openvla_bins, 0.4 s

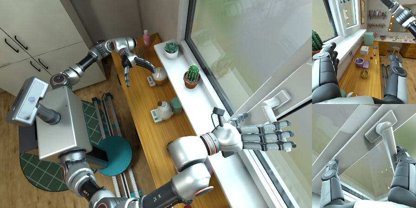R 298 54 493, 93 -35 9, 17 20 -96, 126, tips 0 -76 145, 23 78 145, 0 86 141, -23 95 135. L -79 -140 878, 54 78 -31, -84 54 -9, 126, tips 0 76 145, 23 -74 147, 0 -74 147, -23 -74 147. Base. Camera 1322, -6 -41 -91

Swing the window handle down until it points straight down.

114 110 144 178 95 127 250 128 128 128 128 126 129 128 120 130 128 113 130 129 130 126 129 128 128 255 128 128 128 128 128 128 128 128 128 128 128 128 128 128 128
